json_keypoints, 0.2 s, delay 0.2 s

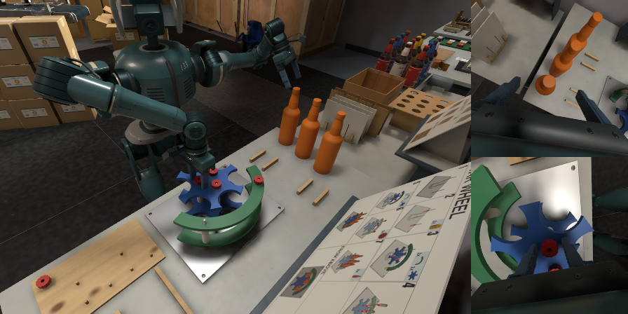R 429 -90 146, 0 0 -100, -99 -11 0, 48. L 313 453 303, 50 18 -85, 35 -94 0, 110. Base. Camera 919 -361 724, -57 49 -65, 63 78 3
{"right": {"points": [428.9, -89.6, 265.6, 462.2, -86.6, 145.5, 394.8, -93.8, 145.8]}, "left": {"points": [253.3, 430.8, 404.7, 335.5, 391.8, 302.9, 290.1, 513.6, 302.6]}, "base": [0.0, 0.0, 0.000]}

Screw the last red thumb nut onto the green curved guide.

{"right": {"points": [427.9, -103.8, 292.6, 461.0, -99.4, 172.5, 394.0, -109.3, 172.8]}}
